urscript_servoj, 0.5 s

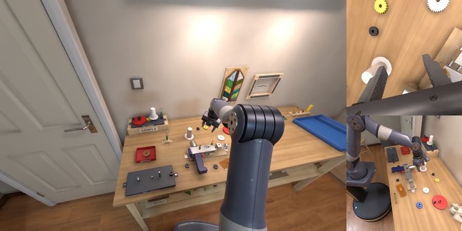R joints -1 40 68 3 57 -152, 643 15 965, 26 4 -96, -47 -87 -17, 62. Torso joints 460. Base. Camera 28 166 1501, 80 12 -59, 14 -99 0
servoj([-0.0091, 0.7032, 1.1787, 0.0496, 0.9924, -2.6450])
rq_move(112)
set_torso([0.460])
set_base([0.000, 0.000, 0.0000])

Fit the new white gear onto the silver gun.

servoj([0.1674, 1.0141, 0.7128, 0.0291, 1.3357, -2.5952])
set_base([0.000, 0.000, -0.0001])
